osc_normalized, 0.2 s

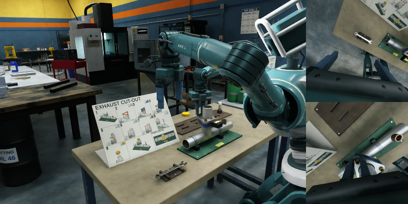R 428 -37 153, -1 -1 -100, -67 -75 1, 18. L 352 371 335, 0 0 -100, 0 -100 0, 110. Base. Camera -58 1002 554, 59 -76 -28, -80 -60 -4

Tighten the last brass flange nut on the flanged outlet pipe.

[0.005, 0.011, 0.001, 0.011, 0.007, 0.623, 0.47, 0.000, 0.000, 0.000, 0.000, 0.000, 0.000, -1.00, 0.000, 0.000, 0.000]
